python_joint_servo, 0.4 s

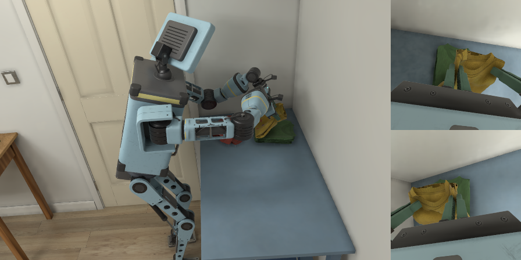R joints 106 8 -92 77 -124 68 -97, 629 38 169, 55 13 -82, -5 -98 -19, 6. L joints 66 12 -18 88 35 -92 10, 646 158 167, 47 -34 -82, -30 -93 21, 8. Torso joints 453. Base. Camera 162 -1386 1157, 2 82 -57, 99 -10 -11
right.servo_j([1.854, 0.136, -1.608, 1.349, -2.171, 1.192, -1.693])
right.gripper.move(0.006)
left.servo_j([1.144, 0.212, -0.318, 1.529, 0.605, -1.599, 0.176])
left.gripper.move(0.008)
torso.move(0.453)
base.move(0.000, 0.000, 0.000)

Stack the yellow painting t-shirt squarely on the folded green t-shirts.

right.servo_j([1.821, 0.102, -1.600, 1.203, -2.115, 1.137, -1.798])
right.gripper.move(0.007)
left.servo_j([1.199, 0.179, -0.339, 1.360, 0.600, -1.555, 0.139])
left.gripper.move(0.007)
